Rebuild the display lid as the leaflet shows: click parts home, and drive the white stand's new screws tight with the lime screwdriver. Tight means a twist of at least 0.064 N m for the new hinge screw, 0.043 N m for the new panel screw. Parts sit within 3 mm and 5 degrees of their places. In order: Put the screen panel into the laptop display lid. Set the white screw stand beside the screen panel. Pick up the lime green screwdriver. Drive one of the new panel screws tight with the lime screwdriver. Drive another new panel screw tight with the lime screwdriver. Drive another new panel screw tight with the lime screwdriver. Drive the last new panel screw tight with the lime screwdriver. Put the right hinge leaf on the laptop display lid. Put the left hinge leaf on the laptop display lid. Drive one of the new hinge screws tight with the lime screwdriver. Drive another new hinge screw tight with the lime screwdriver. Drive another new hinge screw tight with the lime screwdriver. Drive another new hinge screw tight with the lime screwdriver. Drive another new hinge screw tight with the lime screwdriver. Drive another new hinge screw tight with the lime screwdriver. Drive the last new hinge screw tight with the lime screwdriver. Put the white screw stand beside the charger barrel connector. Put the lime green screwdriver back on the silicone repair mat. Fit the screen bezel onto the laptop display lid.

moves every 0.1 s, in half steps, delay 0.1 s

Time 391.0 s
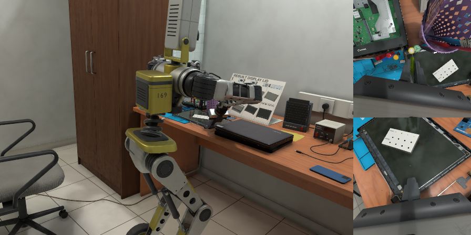C517 R559640683480577561595501530000e590571586 L540616758515599505533500406010e474557714

L498512499
L498510499
L500508500
hold
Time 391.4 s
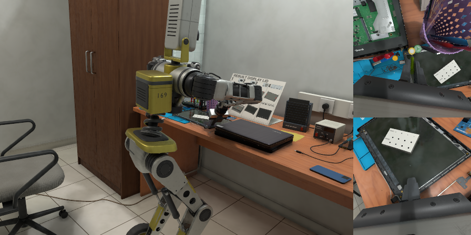C517 R559640683480577561595501530000e590571586 L540618758515599505533500406010e474557714

L501506503502508501500
L502506501508550503500
Re500500500 L500506500513594505500e502496501
L500506500517614506500
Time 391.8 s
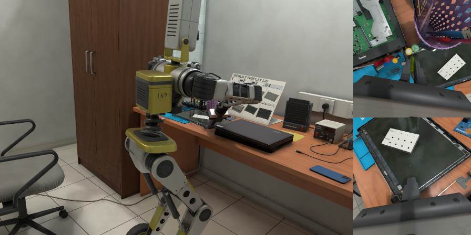C517 R559640683480577561595501530000e590571586 L540618758515599505488507401010e474557714

L500506500517620506500
L500506500517622506500
L500506500517620506500
L500506500517620506500
